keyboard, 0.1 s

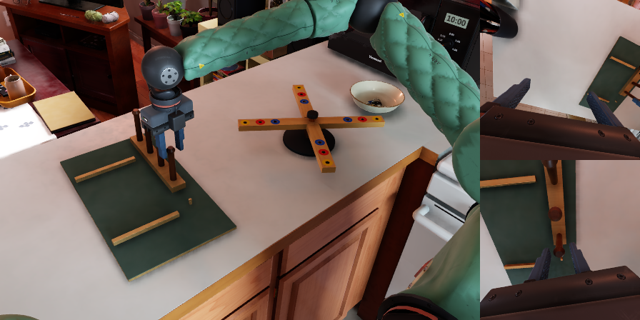R -148 622 820, 0 100 0, 73 -1 68, 37. L -519 412 585, 0 100 0, 73 0 69, 110. Camera 1655, 1 62 78, 100 -2 0

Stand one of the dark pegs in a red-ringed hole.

R> f2 s1
